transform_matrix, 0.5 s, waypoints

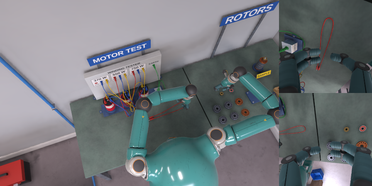R 393 -439 192, 9 20 -98, 0 -98 -20, 22, tips 0 -20 130, 12 19 131, -12 19 130. L 408 -173 123, 11 12 -99, -95 -27 -14, 22, tips 0 20 129, 12 -19 131, -12 -19 130. Base. Camera -91 204 1548, 42 -8 -90, -30 -95 -5
right matrix: 0.996 0.002 0.089 0.393 -0.016 -0.979 0.201 -0.439 0.087 -0.202 -0.976 0.192; gripper: 0.022; thumb: 0.000 -0.020 0.130; index: 0.012 0.019 0.131; middle: -0.012 0.019 0.130
left matrix: 0.288 -0.952 0.108 0.408 -0.954 -0.275 0.121 -0.173 -0.086 -0.138 -0.987 0.123; gripper: 0.022; thumb: 0.000 0.020 0.129; index: 0.012 -0.019 0.131; middle: -0.012 -0.019 0.130
base: 0.000 0.000 0.000

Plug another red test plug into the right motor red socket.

right matrix: 0.996 0.002 0.089 0.393 -0.016 -0.979 0.202 -0.439 0.088 -0.203 -0.975 0.192; thumb: 0.000 -0.021 0.129; index: 0.012 0.020 0.130
left matrix: -0.073 -0.993 0.097 0.395 -0.977 0.091 0.194 -0.211 -0.201 -0.080 -0.976 0.061; thumb: 0.000 0.021 0.130
